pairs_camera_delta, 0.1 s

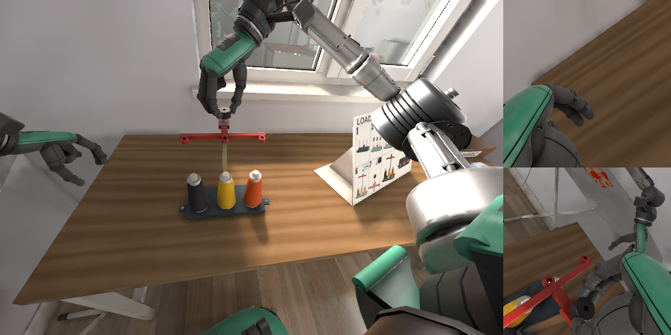R -58 -127 369, -10 71 70, -82 34 -45, 22, tips 15 29 124, 23 65 125, 6 66 125, -10 43 56, -22 42 51. L -405 6 420, 13 72 69, -3 69 -72, 58, tips 15 -10 125, 24 -83 126, 6 -83 126, -10 -40 66, -22 -40 59. Base. Head -28 34. Camera 475, 9 -71 -69

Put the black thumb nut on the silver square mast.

R: position x=-1 y=+2 z=+1 grip=-15 thumb thumb_x=+0 thumb_y=+12 thumb_z=-4 index index_x=+0 index_y=-4 index_z=-2 middle middle_x=+0 middle_y=-8 middle_z=-3 ring ring_x=+0 ring_y=+0 ring_z=+0 little little_x=+1 little_y=-1 little_z=+0 | L: position x=+0 y=+0 z=+0 grip=+1 thumb thumb_x=+0 thumb_y=+1 thumb_z=+0 index index_x=+0 index_y=+0 index_z=+0 middle middle_x=+0 middle_y=+0 middle_z=+0 ring ring_x=+0 ring_y=+0 ring_z=+0 little little_x=+0 little_y=+0 little_z=+0 | base forward=+0 left=+0 turn_left=+0.0
